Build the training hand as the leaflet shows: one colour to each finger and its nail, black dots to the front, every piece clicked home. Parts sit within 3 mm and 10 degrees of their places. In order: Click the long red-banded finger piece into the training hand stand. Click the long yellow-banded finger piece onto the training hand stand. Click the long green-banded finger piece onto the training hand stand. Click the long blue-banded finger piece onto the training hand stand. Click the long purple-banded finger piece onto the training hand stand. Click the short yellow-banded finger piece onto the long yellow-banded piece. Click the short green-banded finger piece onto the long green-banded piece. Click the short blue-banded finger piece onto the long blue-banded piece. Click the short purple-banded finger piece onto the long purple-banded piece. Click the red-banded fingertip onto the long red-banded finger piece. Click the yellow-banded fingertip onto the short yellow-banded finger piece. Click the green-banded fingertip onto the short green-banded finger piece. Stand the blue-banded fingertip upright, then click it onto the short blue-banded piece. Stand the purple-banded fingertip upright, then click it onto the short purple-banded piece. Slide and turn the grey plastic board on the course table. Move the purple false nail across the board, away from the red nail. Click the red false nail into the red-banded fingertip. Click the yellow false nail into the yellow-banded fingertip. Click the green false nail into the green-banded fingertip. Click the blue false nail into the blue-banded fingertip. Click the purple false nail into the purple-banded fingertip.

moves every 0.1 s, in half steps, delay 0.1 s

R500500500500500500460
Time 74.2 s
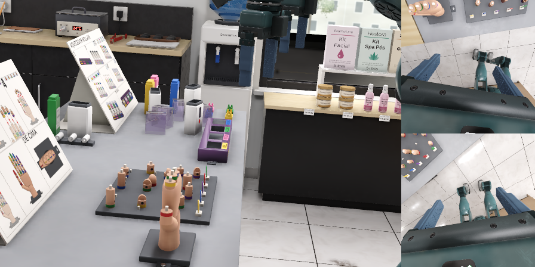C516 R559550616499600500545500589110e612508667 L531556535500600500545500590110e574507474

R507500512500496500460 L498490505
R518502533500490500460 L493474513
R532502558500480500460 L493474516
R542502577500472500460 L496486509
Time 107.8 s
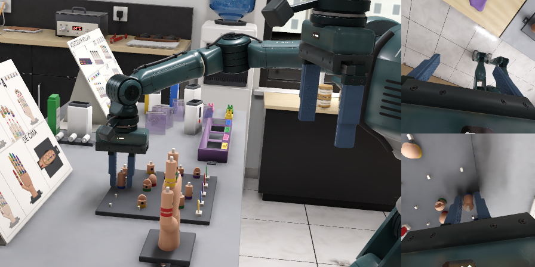C516 R464626576500600500400500507027e525555618 L541552432500600500481500598110e613504410

hold
hold
hold
R500486496
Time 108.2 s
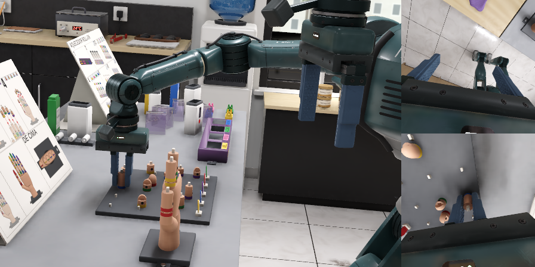C516 R464626576500600500400500507017e525555618 L541552432500600500481500598110e613504410

R503462489e498476501
R513440470e498464501
R525426445
R535422422
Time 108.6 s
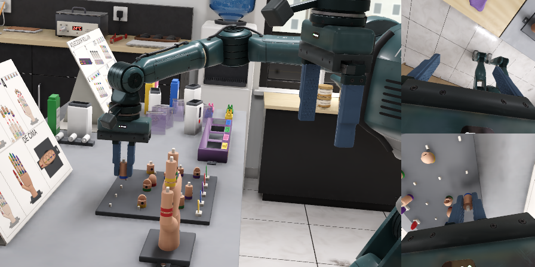C516 R466617572500600500400500507017e524551618 L541552432500600500481500598110e613504410

R539422410500502500500
R542426406
R543428403e487460455
R545434402
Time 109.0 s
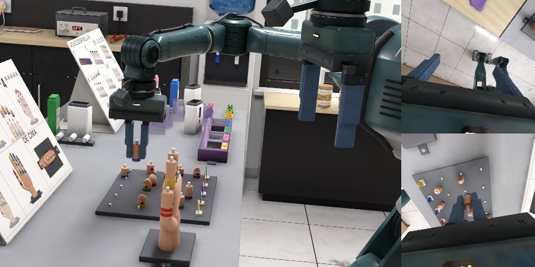C516 R475601553499600500400499508017e522544613 L541552432500600500481500598110e613504410

R544434398
R544438398499502498500
R546440397e491468425
R545448400500502500500e496466422
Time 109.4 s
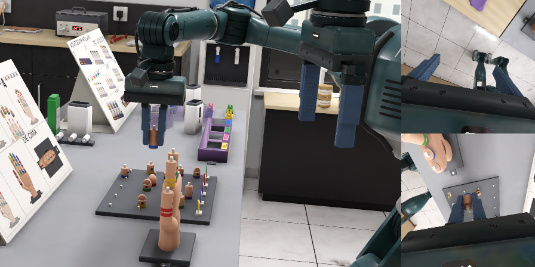C516 R485587531500600500400500509017e520536600 L541552432500600500481500598110e613504410

R542456406e500472425
R534476424e501484436
R525498445
R514510467
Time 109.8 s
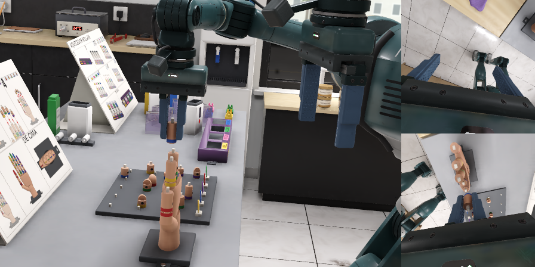C516 R493580513500600500400500509017e520530585 L541552431500600500481500598110e613504410

hold
hold
hold
hold
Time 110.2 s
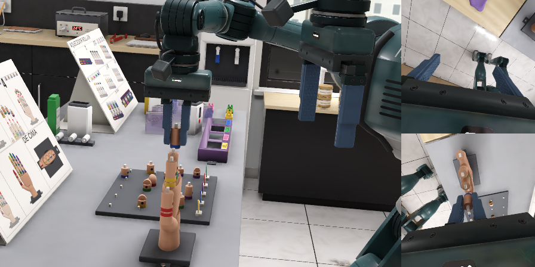C516 R495581510500600500400500509017e520531581 L541552432500600500481500598110e613504410

R500516500
R500532500500502500500
R498536501
R498532501
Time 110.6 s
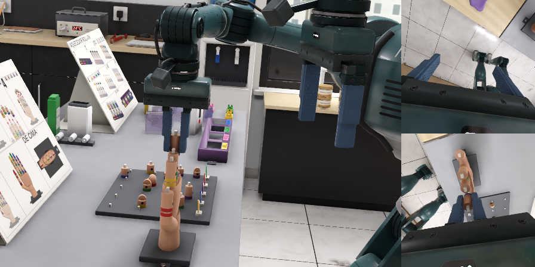C516 R494585510500600500401500510017e519533581 L541552432500600500481500598110e613504410

R501526502
R502518499
R500512500
R500512500
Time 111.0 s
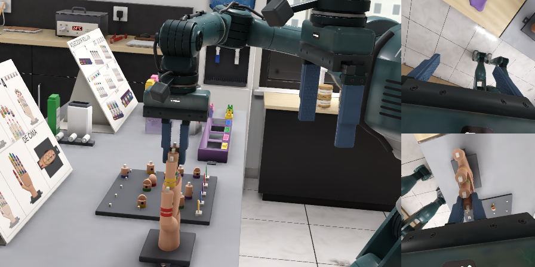C516 R494590510500600500401500510017e519536582 L541552432500600500481500598110e613504410

R500512500
R500516500
R500514500
R500516500
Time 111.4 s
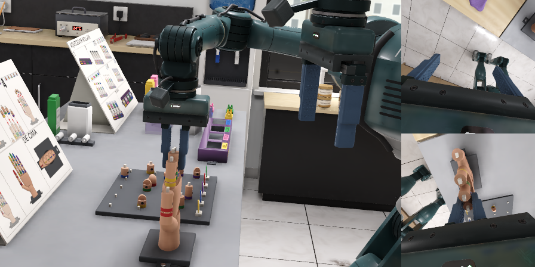C516 R494592510500600500401500510017e519537582 L541552432500600500481500598110e613504410

R500518500
hold
R501512502
R500506500
R500502500
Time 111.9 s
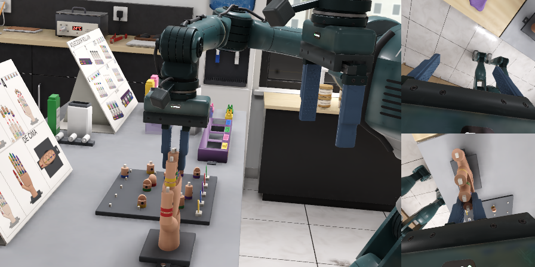C516 R494592510499600500401499510017e519537582 L541552432500600500481500598110e613504410

R500498500
hold
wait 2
R500496500500500500510
R500496500500500500509
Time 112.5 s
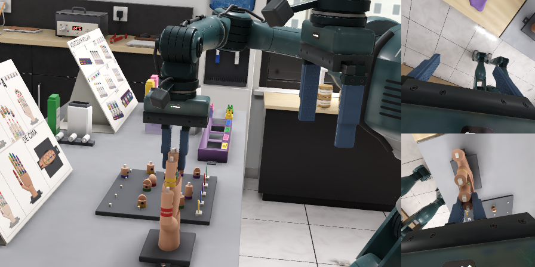C516 R494592510500600500401500510017e519537582 L541552432500600500481500598110e613504410

hold
hold
R500498500
R500476500
R500450504e504468500
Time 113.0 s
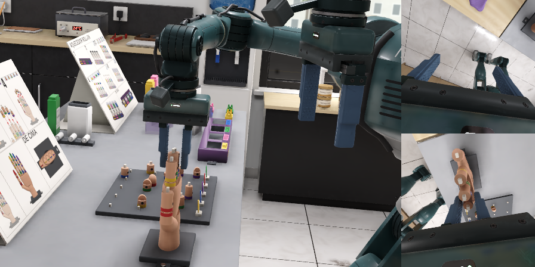C516 R494591510500600500401500510026e519536582 L541552432500600500481500598110e613504410

R504442523
R506454549500498500500
R510492577501490497500
R514528595501484497500
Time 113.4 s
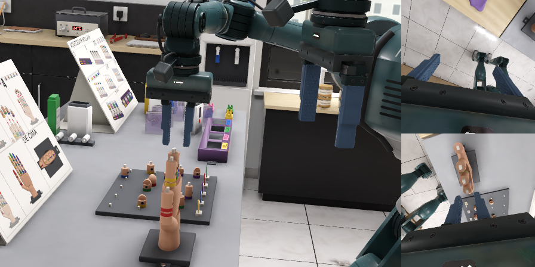C516 R495581515499600500400499510026e520531587 L541552431500600501481499598110e613504410

R516552603500482500500
R515558601500480500500e519526601
R515562599502478499500e525528596
R516564596502476499500e529528587
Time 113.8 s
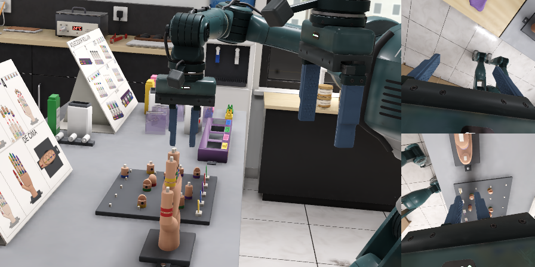C516 R498590536499600500400499497026e522536608 L541552432500600501481499598110e613504410

R514568593499478498500
R512570589499480498500
R511568578500484500500
R511562562500488500500
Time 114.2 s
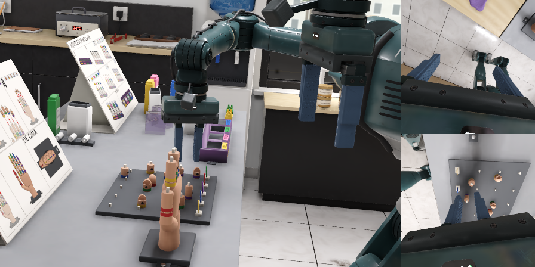C516 R500604556500600500402500480026e529543626 L541552432500600501481499598110e613504410

R506552540
R504542523502498499500
R500524509
hold
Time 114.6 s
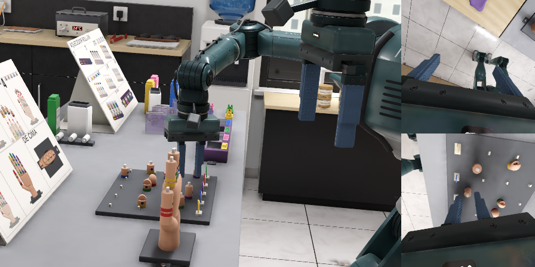C516 R502616566500600500403500475026e533548633 L541552432500600500481500598110e613504410

hold
hold
R500520500500502500500
R503540501500504500500e498512496
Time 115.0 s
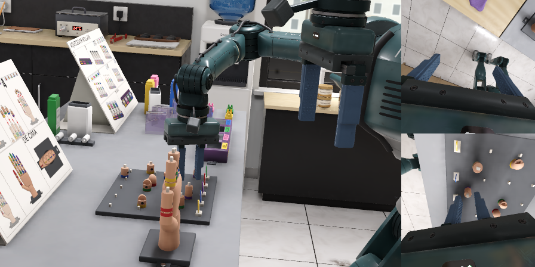C516 R502617566500600500403500475026e533549633 L541552432500600500481500598110e613504410

R503546501500504500500e497514495
R500538500e497514495
R500524500e498510496
R500510500e500504500
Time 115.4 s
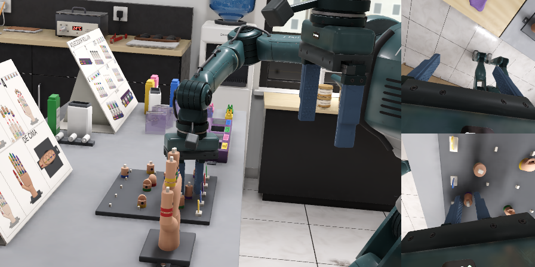C516 R502626566500600500403500477026e533551632 L541552432500600500481500598110e613504410

Re501500502
hold
R500500500500500500474
hold
hold
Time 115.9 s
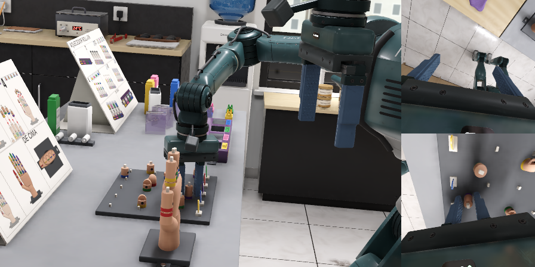C516 R502627566500600500403500477021e533552632 L541552432500600500481500598110e613504410

hold
R500494500
R500470500
R499444494
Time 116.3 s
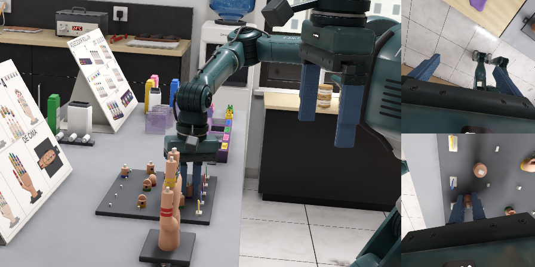C516 R502626566500600500403500477016e533552632 L541552432500600500481500598110e613504410

R494422473500504500500
R492410448500510500500e476458465
R488408429500514500500
R486410416500518500500
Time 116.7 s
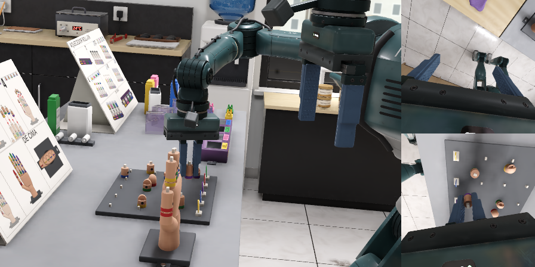C516 R501611561500600500402500480016e531546630 L541552432500600500481500598110e613504410

R486414407500522500500
R486420403500524500500
R484426399500524500500
R483434398500522500500e478462402
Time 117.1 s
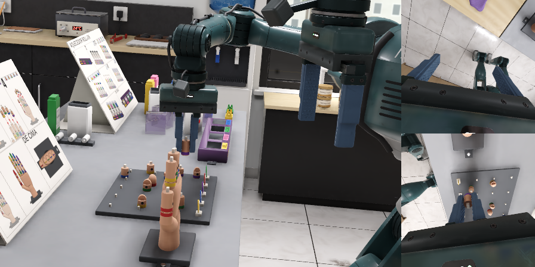C516 R498592542500600500400500496016e523538613 L541552432500600500481500598110e613504410

R485452401501516502500e485470401
R487472409499512503500e490480407
R490504437498508501500
R495526466
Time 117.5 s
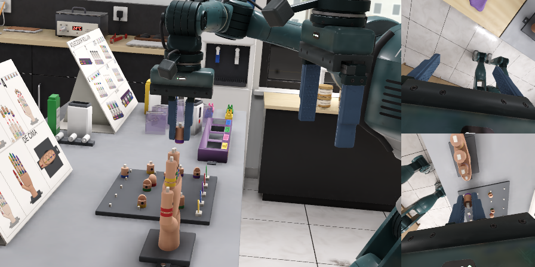C516 R496582521500600501400500509016e520531592 L541552432500600500481500598110e613504410

R499526489
hold
hold
hold
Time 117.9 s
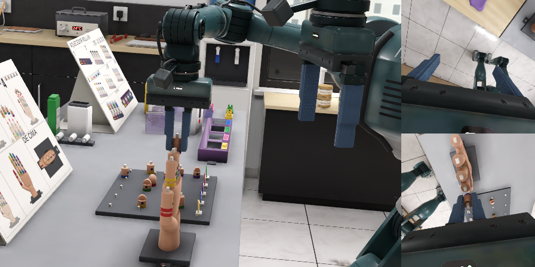C516 R495585516500600500401500510016e519533588 L541552432500600500481500598110e613504410

R498518501500502500500
R497534499
R499534498502502499500
R500520500
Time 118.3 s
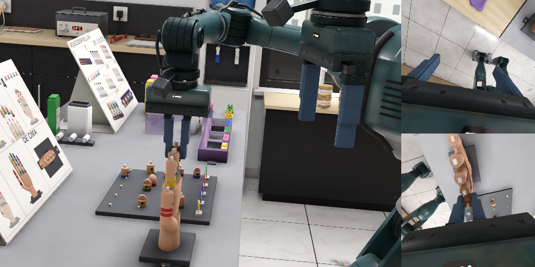C516 R495590516500600500401500511016e519535588 L541552432500600500481500598110e613504410

R500512500
R500512500
R500512500
R500514500
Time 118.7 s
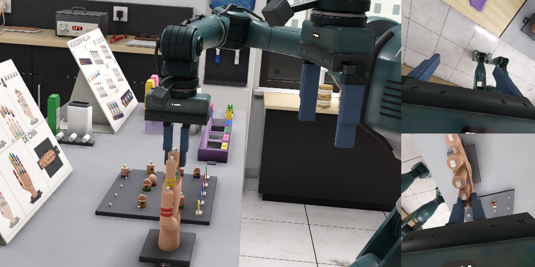C516 R495593516500600500401500512016e519537588 L541552432500600500481500598110e613504410

R500514500
R500514500
R500516500500500500500
hold
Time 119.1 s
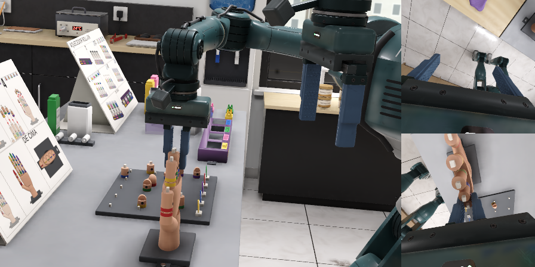C516 R495594516500600500401500512016e518538588 L541552432500600500481500598110e613504410

R500512500
R501506502
R500500500
R500496500
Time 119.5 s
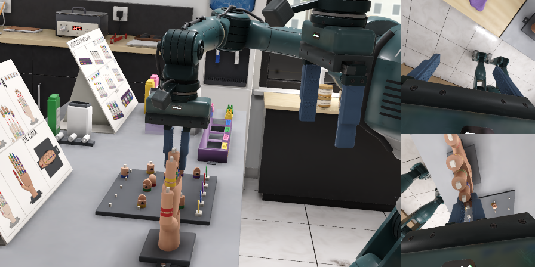C516 R495594516499600500401499512016e518538588 L541552432500600501481500598110e613504410

hold
hold
R500496500500500500512
hold
hold
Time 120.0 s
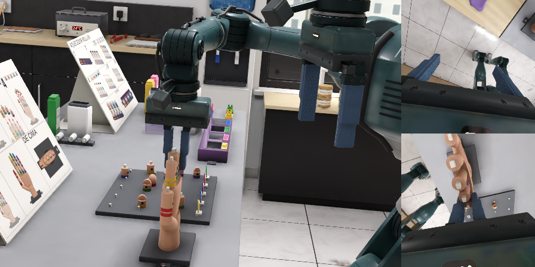C516 R495594516499600500401499512020e518538588 L541552432500600500481500598110e613504410

hold
R500486500
R500460500e504476498
R496444518500504500500e506466515
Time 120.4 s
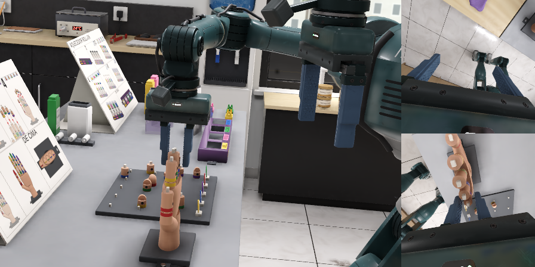C516 R495591516500600500401500512028e518537588 L541552432500600500481500598110e613504410

R492442548500510500500
R485462581500518500500
R482492604502524499500
R480516614501532497500e520506594
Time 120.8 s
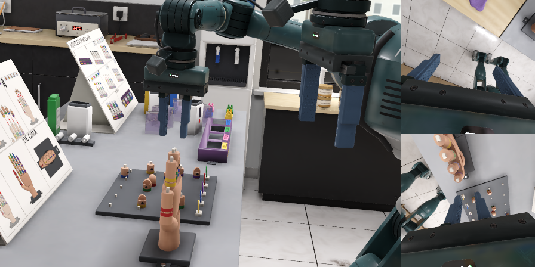C516 R493581528499600500402499521028e520532596 L541552432500600501481499598110e613504410

R481530615499538498500
R481536615500540500500
R482542613502542499500
R481544611502544499500
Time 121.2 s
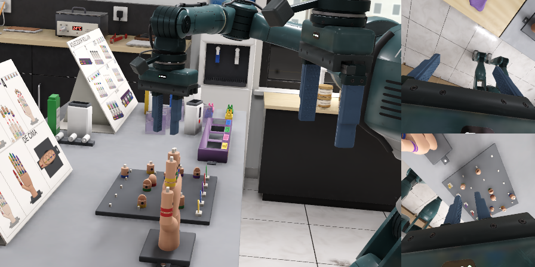C516 R488588553500600500412500547028e525535616 L541552432500600501481499598110e613504410

R482546608500544500500e538518568
R481548606501544502500
R483550605501544502500
R483556605502540499500
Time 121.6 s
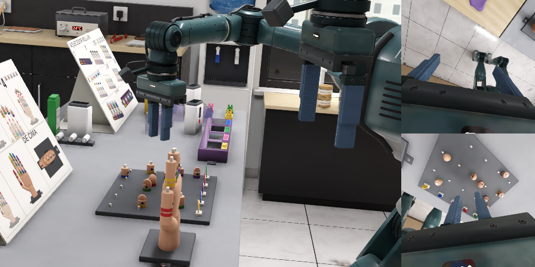C516 R484598576500600500432500573028e532539631 L541552432500600501481500598110e613505410

R482560604502536499500
R484558595500530500500
R486556583500524500500e522516524
R489550563501516502500e512512514
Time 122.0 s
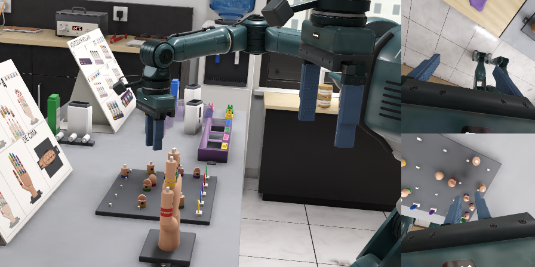C516 R480610597500600500453500588028e539545641 L541552432500600501481500598110e613504410

R492544539501508502500e506510506
R497532520
R499514507
hold
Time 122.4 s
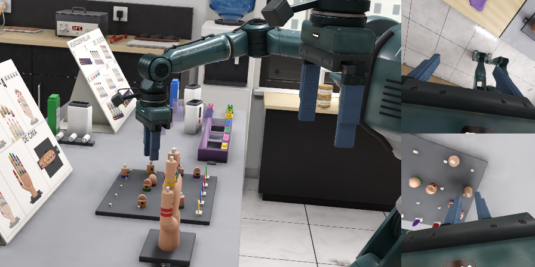C516 R478619605500600500458500591028e541548643 L541552432500600500481500598110e613504410

hold
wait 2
R500498500500518500500
R500496500500536500500
R500500500500544500500
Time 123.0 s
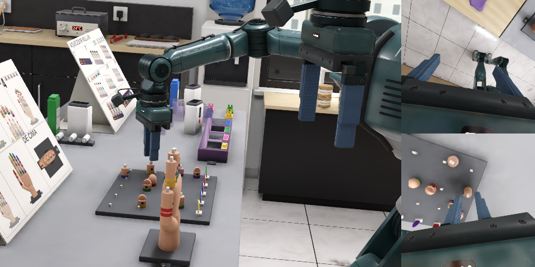C516 R478618605500600500462500592028e542548643 L541552432500600500481500598110e613504410

R499502498500540500500
R500502500500524500500
R500502500
hold
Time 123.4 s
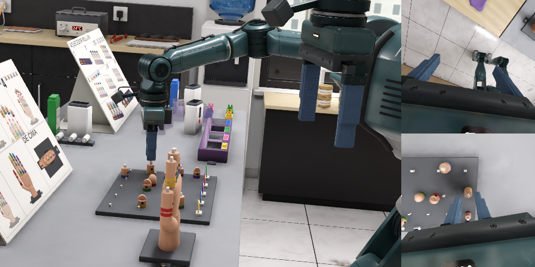C516 R478618605500600500488500599028e542548643 L541552432500600500481500598110e613504410

hold
R500516500
R500532500
R500538500
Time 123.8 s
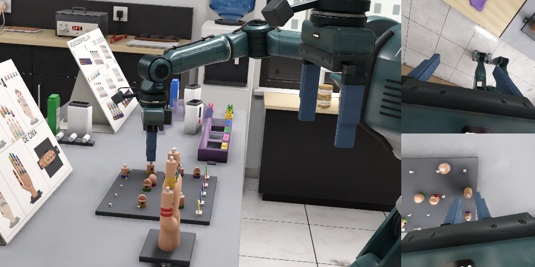C516 R478620605500600500488500599028e541549642 L541552432500600500481500598110e613504410

R500532500
R502518499
hold
hold
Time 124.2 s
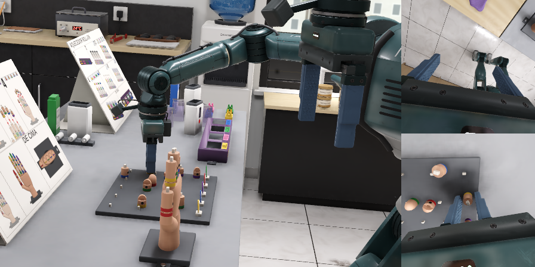C516 R478626605500600500488500599028e541551642 L541552432500600500481500598110e613504410

R500500500
R500500500500500500473
hold
hold
hold
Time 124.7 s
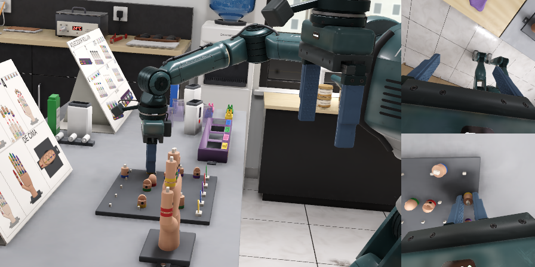C516 R478626605500600500488500599018e541551642 L541552432500600500481500598110e613504410

R499496498
R500478491
R501456481500498500500
R505440456502492499500e489474492
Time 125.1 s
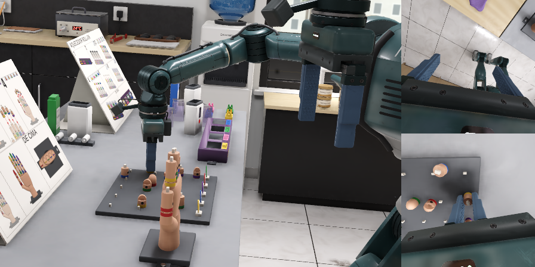C516 R478624604500600500488500599017e541550642 L541552432500600500481500598110e613504410

R510436426500484500500e479468478
R512436405500476500500e472474470
R513438399499472498500e468480463
R512440397499468498500e462476452
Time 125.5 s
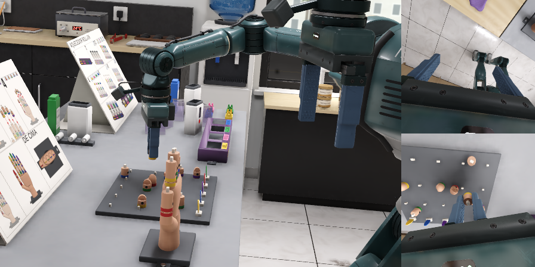C516 R480611590499600500477500597017e537545638 L541552432500600500481500598110e613504410

R513442395500466500500
R515446394500464500500
R514448392499460498500
R514448392499460498500
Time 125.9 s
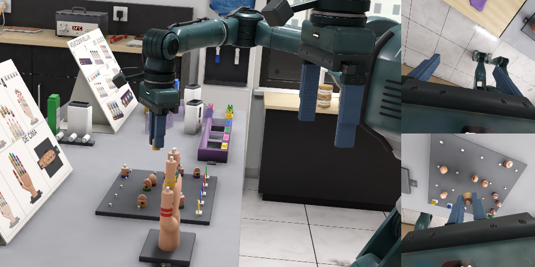C516 R483599568500600500453499588017e529540627 L541552432500600500481500598110e613504410

R514448392500460500500e469470423
R515450391500460500500
R513452390498462501500
R513454390498464501500
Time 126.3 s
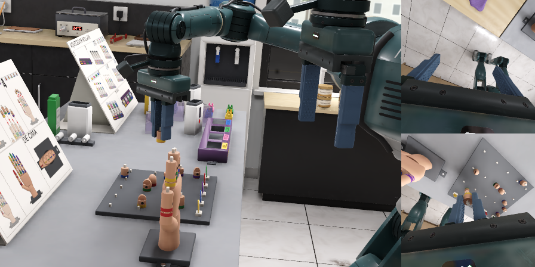C516 R487588544500600501429500570017e523535610 L541552432500600500481500598110e613504410

R515454389500464500500e486474400
R515456389500468500500e494474398
R514460388498472501500e500482397
R512468397498476501500e506486399
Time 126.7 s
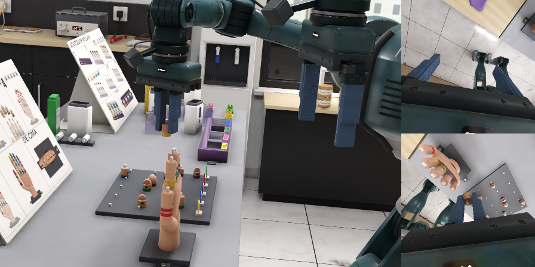C516 R490578521500600501413500550017e520530589 L541552432500600500481500598110e613504410

R511478412498482501500
R508496436500490500500
R505510456500496500500
R502510478
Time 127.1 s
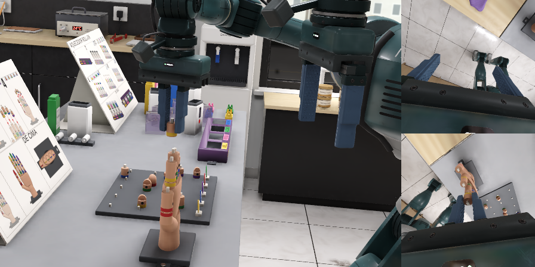C516 R493573502500600501407500538017e522528571 L541552432500600500481500598110e613504410

hold
hold
R500510500
R499522498500504500500
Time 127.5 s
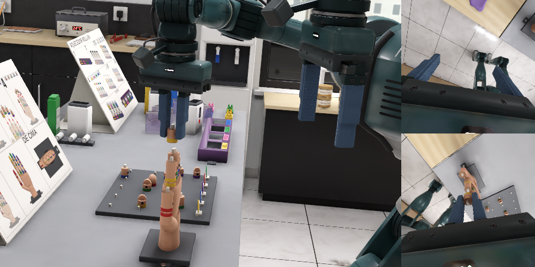C516 R494575499500600500407500537017e522529568 L541552432500600500481500598110e613504410

R499526498
R500524500500504500500
R500520500
R500516500
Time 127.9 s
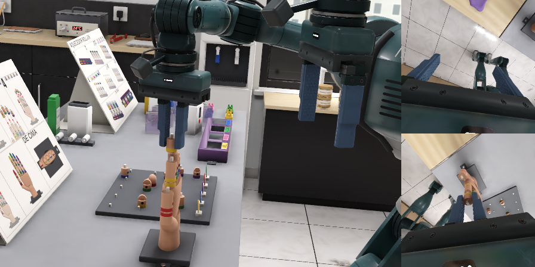C516 R493579499500600500408500539017e522532568 L541552432500600500481500598110e613504410

R500512500
R500512500
R500516500
R500520500
